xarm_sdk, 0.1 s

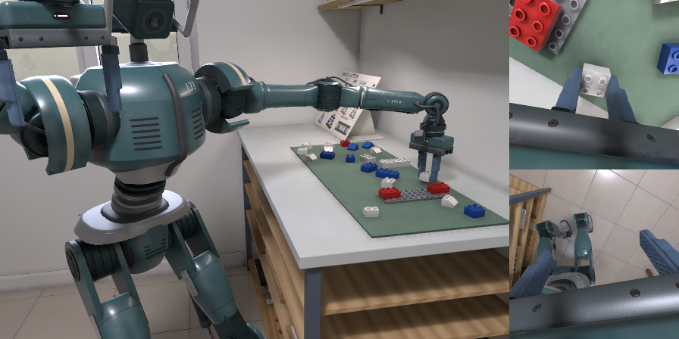R 315 -272 1194, 0 0 -100, 0 -100 0, 110. L 418 674 873, 0 -1 -100, -97 25 -1, 31. Base. Camera 827 -465 1266, -67 68 -31, 72 69 -4
right.set_servo_cartesian([314.6, -272.5, 1194.0, -180.0, 0.0, 0.0])
right.set_gripper_position(850)
left.set_servo_cartesian([417.9, 673.6, 873.3, -179.7, -0.5, -104.6])
left.set_gripper_position(237)
base.move(0.0, 0.0, 0.0)

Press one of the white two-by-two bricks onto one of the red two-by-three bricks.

right.set_servo_cartesian([314.6, -272.6, 1193.7, -179.9, 0.0, 0.0])
left.set_servo_cartesian([430.1, 648.6, 892.9, -179.7, -0.5, -110.8])
left.set_gripper_position(0)
base.move(-0.1, 0.1, 0.0)
